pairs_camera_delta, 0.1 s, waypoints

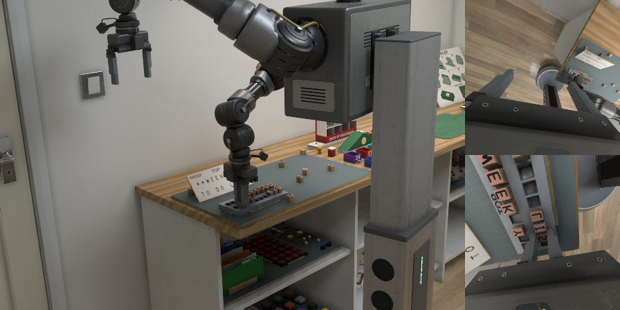R 28 145 1907, 4 95 30, 66 20 -73, 19. L -280 -218 1684, 4 95 30, 63 -26 74, 110. Base. Camera 750, -4 -95 -30

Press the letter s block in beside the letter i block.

R: position x=+0 y=+2 z=+1 rotation rx=-0.3 ry=-0.4 rz=+0.0 grip=+10 | L: position x=-2 y=+0 z=+2 rotation rx=+0.0 ry=+0.0 rz=-0.1
